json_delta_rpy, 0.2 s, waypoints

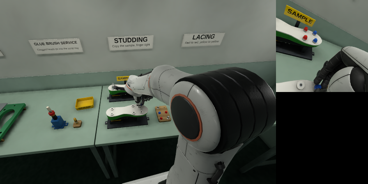R 583 -6 144, 0 -1 -100, 85 -53 0, 7, tips 21 51 177, 34 80 179, 9 79 179, -14 57 94, -30 55 84. Base. Camera 23 137 761, 73 -17 -67, -22 -97 0

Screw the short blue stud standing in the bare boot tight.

{"arm": {"position": {"x": -0.1, "y": 0.4, "z": -0.2}, "rotation": {"roll": 0.1, "pitch": -0.1, "yaw": -3.9}, "grip": 0.00, "thumb": {"thumb_x": 1.0, "thumb_y": 11.4, "thumb_z": -3.9}, "index": {"index_x": -1.0, "index_y": -5.6, "index_z": -2.5}, "middle": {"middle_x": -1.0, "middle_y": -6.0, "middle_z": -3.9}, "ring": {"ring_x": 0.0, "ring_y": 0.0, "ring_z": -5.1}, "little": {"little_x": 1.0, "little_y": 1.0, "little_z": -4.0}}, "base": {"forward": 0.8, "left": 0.6, "turn_left": 0.0}}
